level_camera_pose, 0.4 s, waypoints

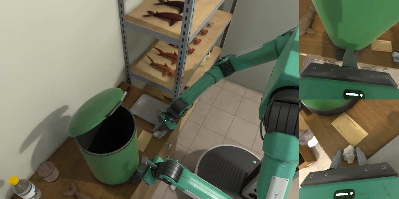R 45 1056 626, -52 81 -29, -49 0 87, 41. L -41 963 383, -59 73 34, 51 1 86, 0. Camera 1079, 0 77 64, 100 0 0
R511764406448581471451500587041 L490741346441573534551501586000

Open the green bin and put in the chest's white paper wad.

R511757406448581471451500587032 L491716345426557536545501590000
